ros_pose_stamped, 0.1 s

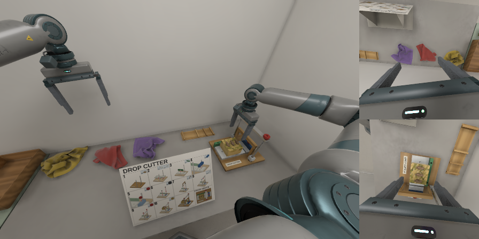R 422 -592 1042, 0 0 -100, 98 -21 0, 105. L 682 99 1285, 0 0 -100, 0 100 0, 128. Base. Camera 131 -42 1569, 68 -35 -64, -46 -89 0
right_pose: {position: {x: 0.4224, y: -0.5916, z: 1.0424}, orientation: {x: 0.779, y: 0.628, z: -0.001, w: 0.000}}
right_gripper: {position: 0.1052}
left_pose: {position: {x: 0.6823, y: 0.0992, z: 1.2848}, orientation: {x: 0.000, y: -1.000, z: -0.001, w: 0.001}}
left_gripper: {position: 0.1280}
base: {forward: 0.0000, left: 0.0000, turn_left: 0.000}

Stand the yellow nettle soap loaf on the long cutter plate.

finished: true
